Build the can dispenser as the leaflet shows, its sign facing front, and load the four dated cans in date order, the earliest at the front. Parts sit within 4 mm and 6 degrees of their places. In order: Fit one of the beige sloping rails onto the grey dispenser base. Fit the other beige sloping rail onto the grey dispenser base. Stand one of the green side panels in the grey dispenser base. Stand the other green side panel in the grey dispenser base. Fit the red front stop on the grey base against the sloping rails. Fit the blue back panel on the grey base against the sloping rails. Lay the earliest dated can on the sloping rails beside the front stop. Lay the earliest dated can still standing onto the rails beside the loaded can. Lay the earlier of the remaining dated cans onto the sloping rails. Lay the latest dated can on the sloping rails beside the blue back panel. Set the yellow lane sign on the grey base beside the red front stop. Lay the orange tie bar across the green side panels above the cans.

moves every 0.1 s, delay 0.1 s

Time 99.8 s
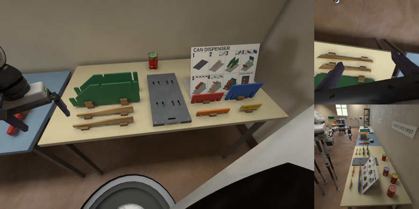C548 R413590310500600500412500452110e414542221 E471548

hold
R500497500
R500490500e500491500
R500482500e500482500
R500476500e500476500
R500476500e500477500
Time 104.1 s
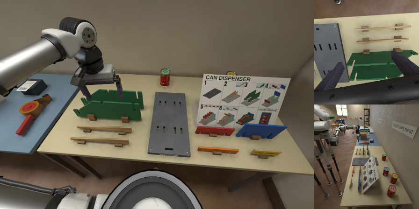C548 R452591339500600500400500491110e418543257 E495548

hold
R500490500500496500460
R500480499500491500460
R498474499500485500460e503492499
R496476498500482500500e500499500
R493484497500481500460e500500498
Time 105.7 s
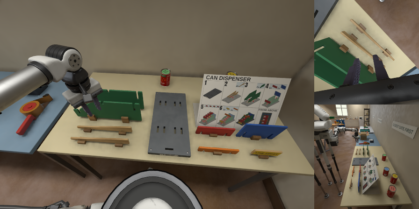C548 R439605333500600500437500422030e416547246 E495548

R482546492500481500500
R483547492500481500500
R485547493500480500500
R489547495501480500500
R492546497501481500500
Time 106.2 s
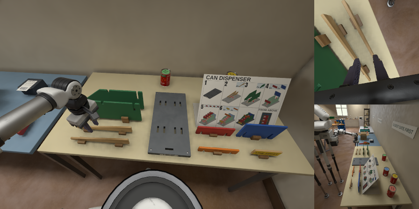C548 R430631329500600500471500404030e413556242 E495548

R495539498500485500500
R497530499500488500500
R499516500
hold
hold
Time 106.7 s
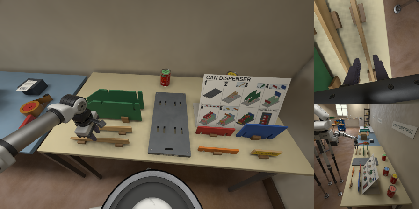C548 R428646328501600500492500400030e412564242 E495548

R500500500
hold
R500504500
R501512499
R501519499
R501523499
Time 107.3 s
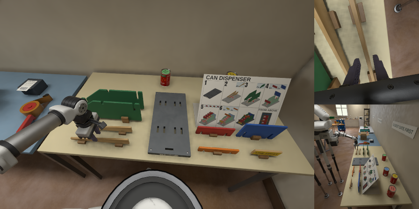C548 R428649328500600500491500400030e411565242 E495548

R500521500
R500518500
R500511500
R500505499
R500501500
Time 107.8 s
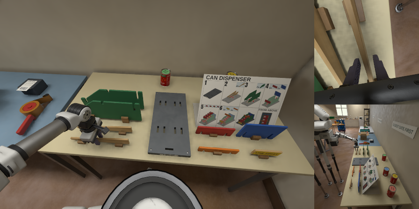C548 R429658327500600500491500400030e411570243 E495548

hold
hold
R500500500500500501470
hold
R500500500500500500500
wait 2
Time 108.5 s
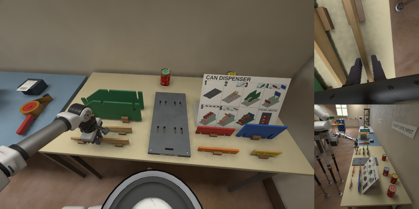C548 R429658327500600500491500400016e411570244 E495548

hold
R500493500
R500480500
R502467501500497500500
R506459502500490500500
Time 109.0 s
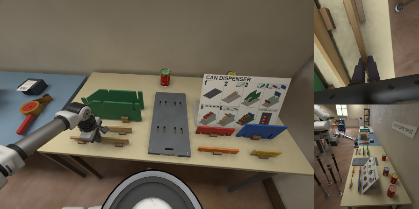C548 R429655327500600501491500400008e411568243 E495548

R513461504500484500500
R522468508500481500500
R532480513500481499500
R541490517500481499500
R547498519500481500500
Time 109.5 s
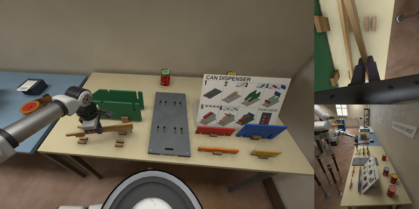C548 R437638331499600501517501401008e413558246 E495548

R551501520500480500500e503500540
R552503520500480500500
R552503521500480499500
R552503521500481499500
R553503521500480499500
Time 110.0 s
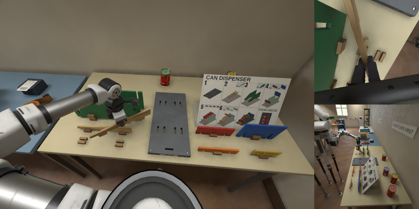C548 R459638340499600500546501411008e415557267 E495548

R553503520500480500500
R553502521500480500500
R552502521501480500500
R552503521501480500500
R552503521501480500500
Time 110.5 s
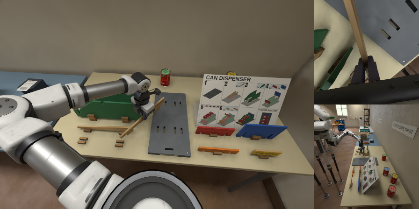C548 R488640351499600500576500435008e425557292 E495548

R553502520500481499500e532508543
R553502520500481499500
R552503520500480499500
R549506520501480500500
R545510518501480500500
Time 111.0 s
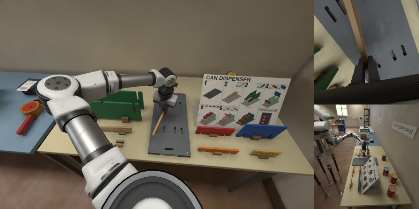C548 R515641362500600500594500465008e442560313 E495548

R535515514500483500500
R522519509500487500500
R510517504500491500500
R503509501
hold
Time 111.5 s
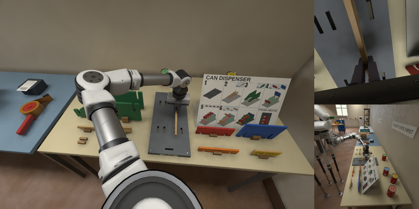C548 R530649368499600499600501491008e455565324 E495548

hold
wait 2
R498505500
R497510500501500499500
R497514500
R499514500
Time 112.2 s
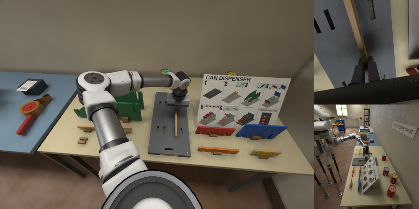C548 R529652368500600500600500492008e455566324 E495548

R500513501
R500513501
R500508500
R500503500
hold
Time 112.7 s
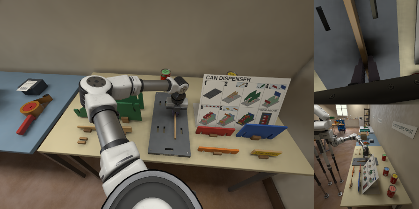C548 R529658368500600500600500491008e455570325 E495548

hold
R500502500500500500522
hold
hold
hold
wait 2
